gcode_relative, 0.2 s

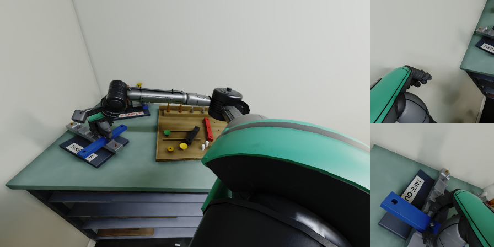R 539 -208 945, -2 0 -100, 98 21 -2, 23, tips 15 29 124, 23 67 125, 6 67 125, -11 42 56, -22 42 51. L 391 129 1192, 0 0 -100, -100 0 0, 96, tips 15 12 123, 21 -106 124, 4 -106 125, -13 -107 122, -28 -104 102. Base. Head -55 31. Camera 112 -74 1301, 41 -70 -58, -81 -57 11

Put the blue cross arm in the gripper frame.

T1 G91 G1 X0.0 Y0.0 Z0.0 A0.0 B0.0 C0.0 S8.9
T1 M100 (thumb) -1.0 -9.1 3.2
T1 M100 (index) 0.7 5.3 1.6
T1 M100 (middle) 0.2 4.2 2.0
